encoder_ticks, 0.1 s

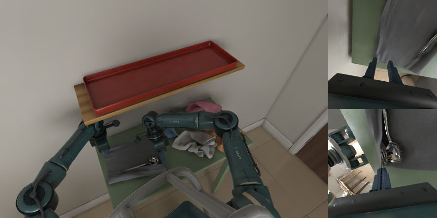R joints 96 25 -107 79 -53 100 -29, 408 -121 38, -60 0 -80, 79 -17 -59, 1. L joints 97 15 -101 60 100 -85 -46, 581 96 47, 0 0 -100, -100 0 0, 30. Torso joints 250. Base. Camera 53 44 836, 60 -29 -75, -44 -90 -1
3138,2330,835,2946,1445,3188,1723,1,3149,2215,896,2728,3191,1075,1523,30,250,0,0,2048

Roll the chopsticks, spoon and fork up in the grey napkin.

3138,2330,835,2946,1445,3188,1722,3,3149,2215,896,2728,3191,1075,1523,30,250,0,0,2048
